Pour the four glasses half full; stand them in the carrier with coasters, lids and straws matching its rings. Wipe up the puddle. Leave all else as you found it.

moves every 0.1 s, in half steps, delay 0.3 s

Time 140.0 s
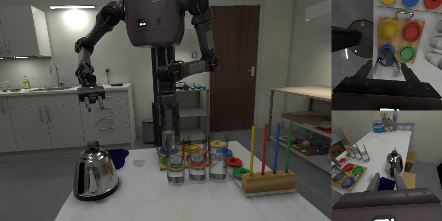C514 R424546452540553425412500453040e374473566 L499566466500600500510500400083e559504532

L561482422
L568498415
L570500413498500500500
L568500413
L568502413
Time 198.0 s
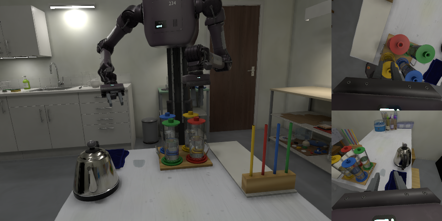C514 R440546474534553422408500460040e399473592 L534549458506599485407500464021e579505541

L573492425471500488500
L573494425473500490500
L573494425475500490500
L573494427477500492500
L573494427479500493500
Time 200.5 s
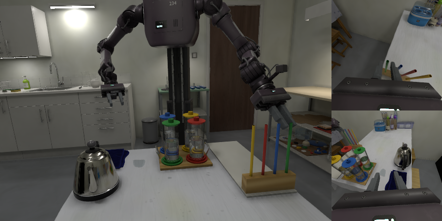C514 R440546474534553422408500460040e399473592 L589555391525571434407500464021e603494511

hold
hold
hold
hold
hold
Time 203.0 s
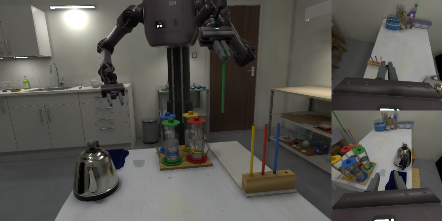C514 R440546474534553422408500460040e399473592 L544502413515571431402500479007e597497509

L405500553500508502500e464496450
L405500553500506502500e451500451
L409502550500506500500
L421512544500506500500
L438520536502506502500
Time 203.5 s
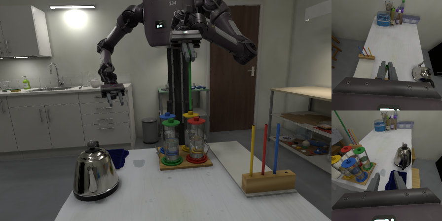C514 R440546474534553422408500460040e399473592 L518501427510570430401500486007e593494496

L467514522
L493504509
L502502502500500500500
hold
hold
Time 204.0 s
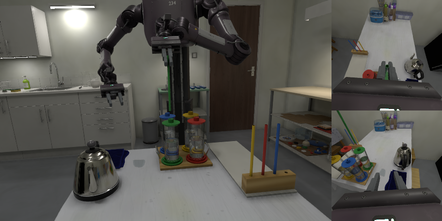C514 R440546474534553422408500460040e399473592 L502504436508571430401500489007e582494487

hold
L504518500
L508536497
L508534497
L506524500
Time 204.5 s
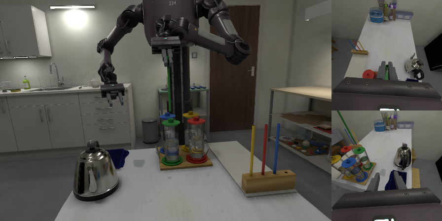C514 R440546474534553422408500460040e399473592 L501505436508571430401500489007e581494487

L502522502
L502520502
L502512504
hold
L502500502
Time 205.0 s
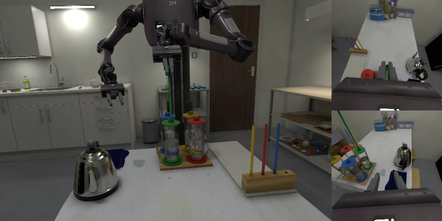C514 R440546474534553422408500460040e399473592 L502514436508571430401500489007e585491485

hold
L502502502
L502524502
L502552502
L502576500
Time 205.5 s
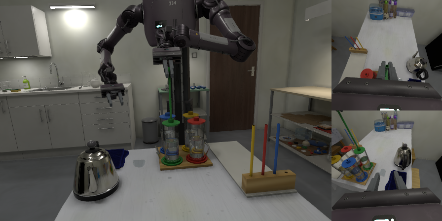C514 R440546474534553422408500460040e399473592 L502515436508571430401500489007e586491485

L502592500
L504600502
L504598504
L504582504
L502564502
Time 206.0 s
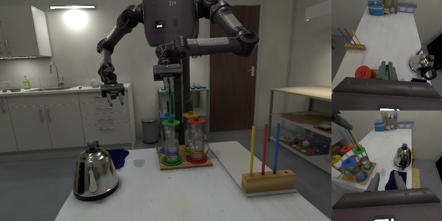C514 R440546474534553422408500460040e399473592 L502534435508570429401500489007e587485479

L502540502
L502522504
L504510504
hold
hold
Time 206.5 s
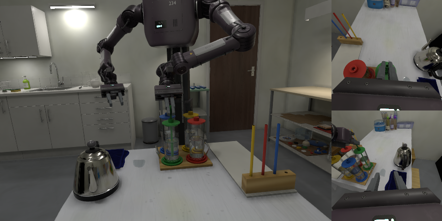C514 R440546474534553422408500460040e399473593 L502552435508570429401500489007e582480471

L502498502500500500514
hold
hold
hold
hold
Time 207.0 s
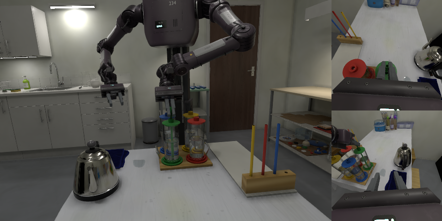C514 R440546474534553422408500460040e399473592 L502553436508571430401500489007e581480471

hold
L501478512
L498442530
L512424531500502500500
L537432513500504500500
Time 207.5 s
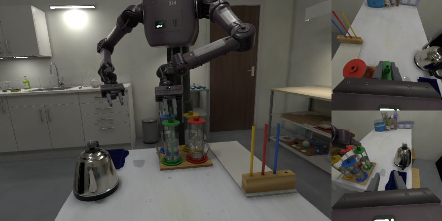C514 R440546474534553422408500460040e399473592 L502552436508571430401500489021e581480471

L561452486500506500500
L577476461500508500500
L587490448500508500500
L588494446500508500500e568428499
L587496450498510500500e562414498
